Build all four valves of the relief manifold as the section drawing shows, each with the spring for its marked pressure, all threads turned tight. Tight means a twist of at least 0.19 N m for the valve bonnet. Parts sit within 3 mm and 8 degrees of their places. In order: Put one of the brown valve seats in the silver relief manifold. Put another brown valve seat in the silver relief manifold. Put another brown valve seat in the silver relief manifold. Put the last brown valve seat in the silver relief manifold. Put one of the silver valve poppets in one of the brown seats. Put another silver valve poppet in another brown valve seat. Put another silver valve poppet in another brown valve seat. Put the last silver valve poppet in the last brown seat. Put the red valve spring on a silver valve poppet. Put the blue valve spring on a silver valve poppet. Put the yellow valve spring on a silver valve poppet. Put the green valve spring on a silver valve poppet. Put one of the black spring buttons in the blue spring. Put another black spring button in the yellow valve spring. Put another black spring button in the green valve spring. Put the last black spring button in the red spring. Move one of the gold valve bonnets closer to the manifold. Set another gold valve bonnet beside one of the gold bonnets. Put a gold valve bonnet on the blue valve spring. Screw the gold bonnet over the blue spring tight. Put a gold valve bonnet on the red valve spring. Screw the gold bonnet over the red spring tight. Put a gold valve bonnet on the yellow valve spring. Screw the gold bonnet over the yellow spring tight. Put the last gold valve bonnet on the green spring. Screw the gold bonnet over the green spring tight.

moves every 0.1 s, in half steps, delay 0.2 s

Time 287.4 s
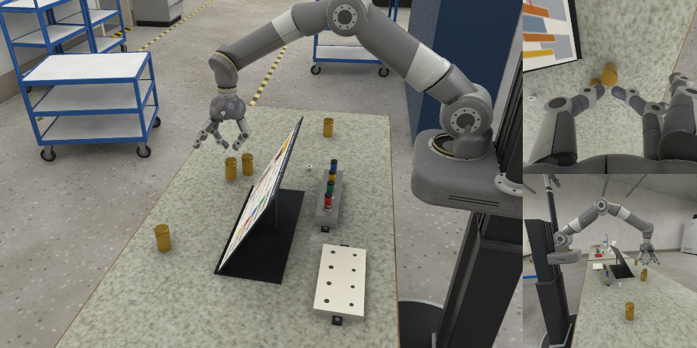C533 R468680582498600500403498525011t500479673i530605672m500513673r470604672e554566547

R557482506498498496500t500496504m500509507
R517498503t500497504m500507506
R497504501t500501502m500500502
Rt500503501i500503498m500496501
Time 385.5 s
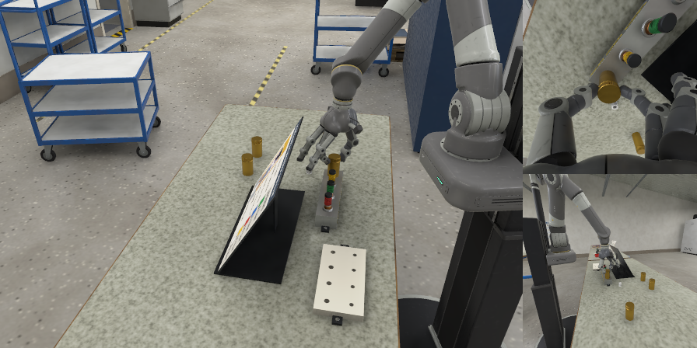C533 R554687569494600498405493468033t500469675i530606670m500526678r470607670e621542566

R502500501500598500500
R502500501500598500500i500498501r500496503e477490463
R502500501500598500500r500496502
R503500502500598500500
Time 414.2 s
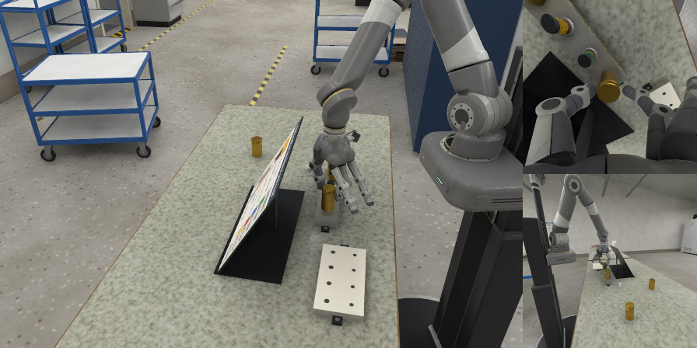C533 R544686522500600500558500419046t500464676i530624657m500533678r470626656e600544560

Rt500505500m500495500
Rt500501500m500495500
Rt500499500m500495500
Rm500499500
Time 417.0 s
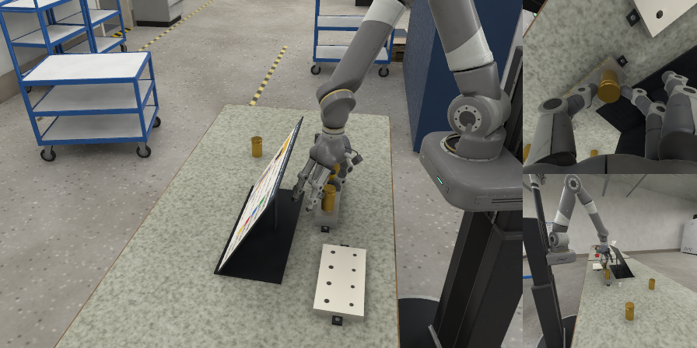C533 R543686522500600500420500440039t500467676i530596676m500529678r470598675e599538544

R502500501500400500500t500499500i500512493m500503500r500511494
R501500498500398500500i500517490r500516490
R501500498500400500500i500520487r500516490e500516539
R502500501502400501500i500516489r500516489
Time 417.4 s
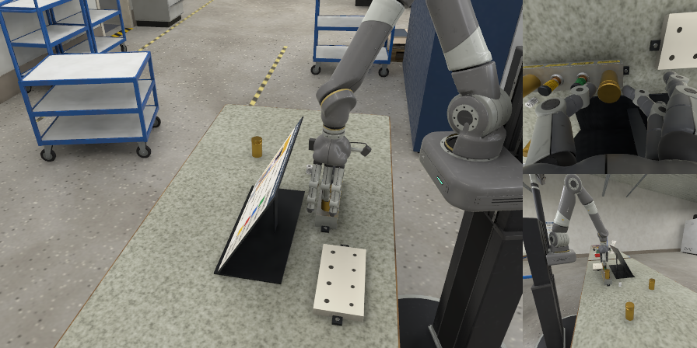C533 R544686522500600500477500403046t500464676i530601674m500533678r470603673e599540550

R501500503502400501500i500512491r500512491
R500500500501422498500i500508494r500509493
R500500500500464500500i500505496
R500500500i500503497
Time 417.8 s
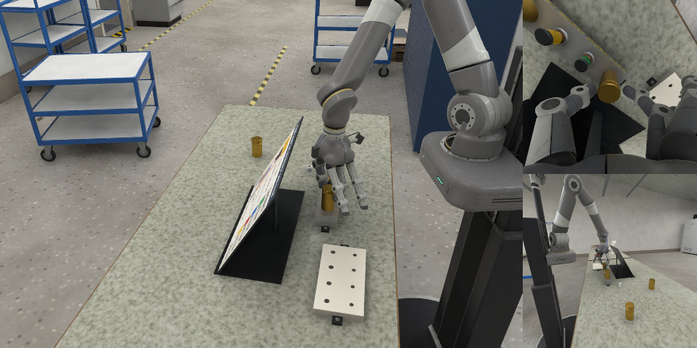C533 R544686522500600500551500414046t500464676i530620660m500533678r470621660e600543558

Rr500501499
hold
Rt500505500m500495500
Ri500501500
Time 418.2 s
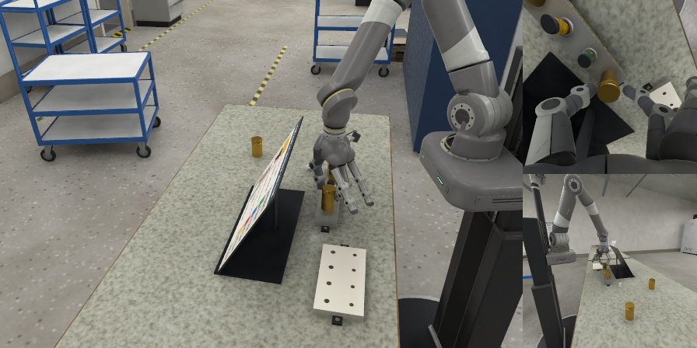C533 R544686522500600500558500418046t500464676i530624657m500533678r470624657e600544559

Rt500505500m500495500
Rt500501500m500495500
Rm500495500
Rt500499500m500494500
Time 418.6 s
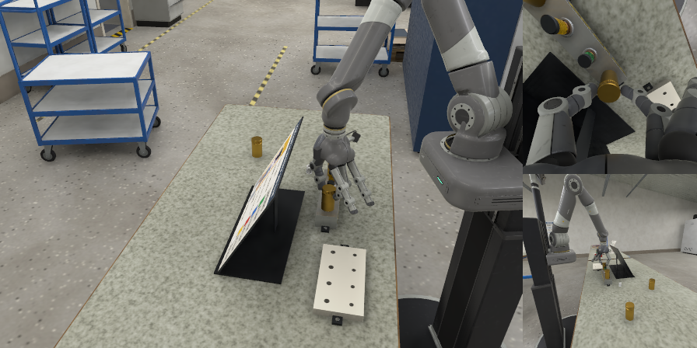C533 R544686522500600500558500418038t500467676i530626656m500529678r470625657e600544559

Rt500506499i500499501m500493498r500498501
Rt500512497i500495504m500486495r500495505
Rt500516495i500491507m500480492r500493506
Ri500492507r500492506
R500500500500522500500t500515496i500492506m500479493r500492506
R498500499500564500500i500492506r500492506e497492482
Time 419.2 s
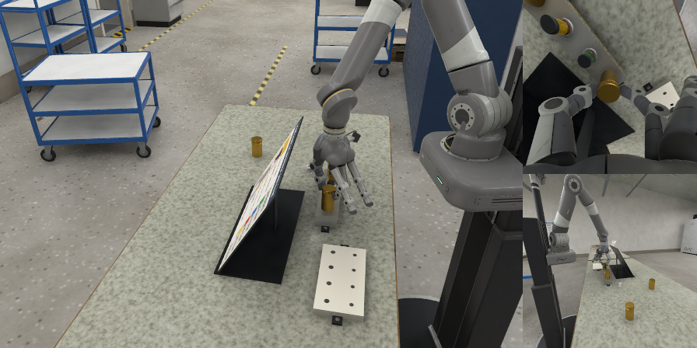C533 R544686522500600500557500418034t500469676i530620661m500526678r470621660e600544559

R498500499500594500500i500492506r500492505
R498500499500602500500i500492505r500492505
R498500499500602500500i500493504r500492505
R500500500500602500500i500497502r500492505
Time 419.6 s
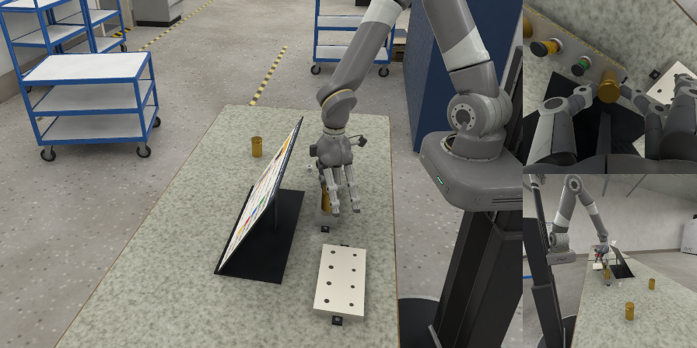C533 R544686522500600500528500404033t500469676i530612667m500526678r470613667e599542555

R500500500500602500500i500495502r500492505
R499500502500602500500e500492472
R500500500500578500500
R500498500500536500500i500495502r500498501
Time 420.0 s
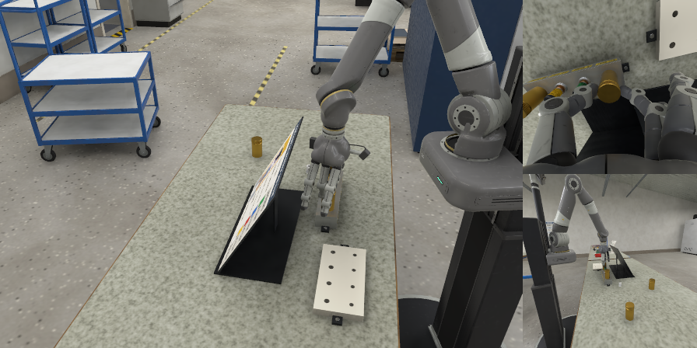C533 R543686522500600500443500418033t500469676i530605672m500526678r470602673e599539546

Ri500494503m500479492
R500500500
hold
Rt500507498i500500499m500489497
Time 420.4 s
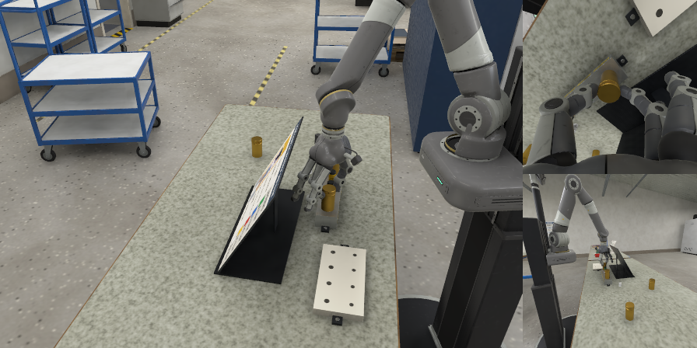C533 R543686522500600500417500444034t500469676i530598675m500526678r470598675e599538544

R500500500500498500500t500499500i500503499m500500501
Rt500498500m500501500
R500500500500498500500t500497500i500502499m500503500
R500500500500474500500t500497500m500503499
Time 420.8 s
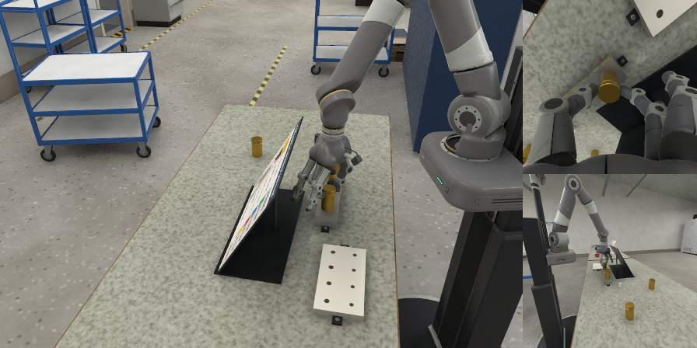C533 R543686522500600500418500443035t500468676i530596676m500527678r470598675e599538544

R501500498500434500500t500495500i500507496m500506500r500508496
R502500501500408500500i500516491m500505500r500516491
R502500501500400500500t500499500i500516490r500516490
R500500500500400500500t500501500i500516489r500512492e500514539
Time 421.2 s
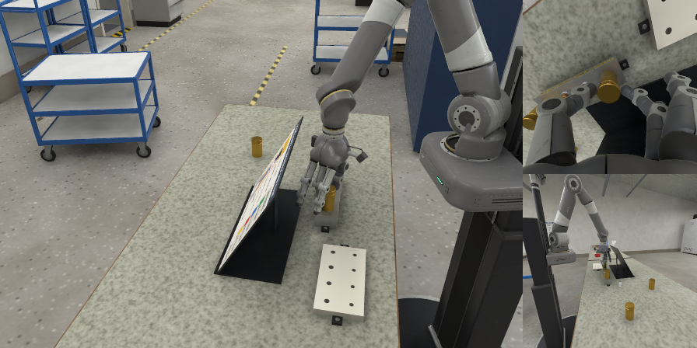C533 R543686522500600500434500425042t500465676i530599674m500530678r470599675e599539546

R500500500500400500500i500513490r500509493
R502500501500400500500i500509493r500509492
R503500499500400500500i500506495r500506495
R501500498500424500500
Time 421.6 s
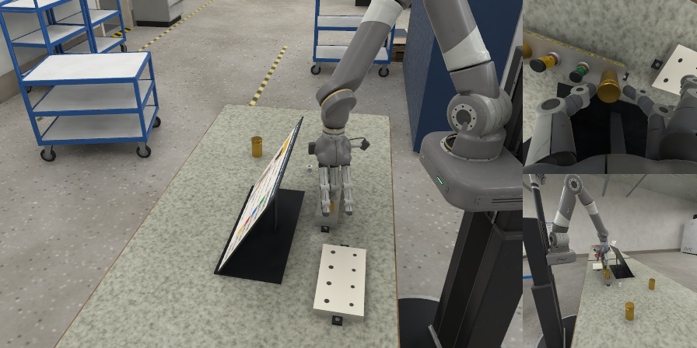C533 R543686522500600500516500401047t500464676i530620661m500534678r470618663e599541554

R500500500500466500500
Rr500504496
R500500500i500501499r500503497
hold
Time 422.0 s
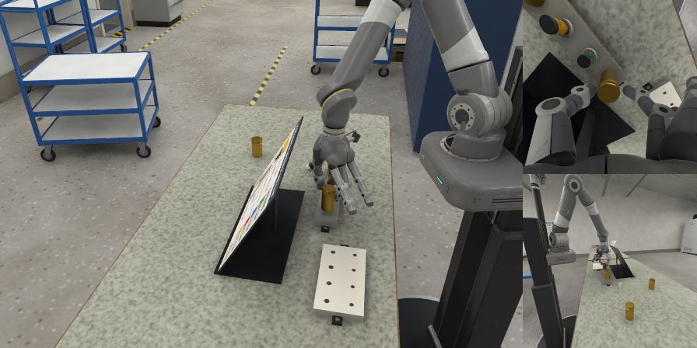C533 R544686522500600500557500418046t500464676i530624657m500534678r470622659e600544560

R499500502500500500500t500505500m500494500
hold
Rt500505500m500494500
Rt500502500m500494500
Rt500500499m500494500
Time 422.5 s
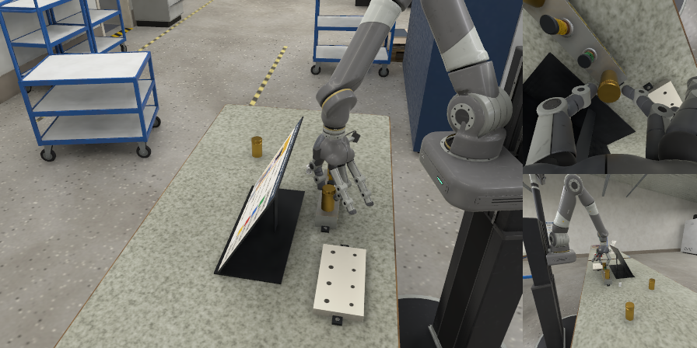C533 R544686522500600500557500418040t500467676i530624657m500530678r470621660e600544560

R501500498t500504499i500499501m500494498r500503497
Rt500510497i500496504m500488495r500499500
Rt500515496i500493506m500481493r500496503
R500500500500524500500t500515496i500492506m500481493r500493505e499500497
R498498499500564500500t500515496i500492506m500480493r500494504
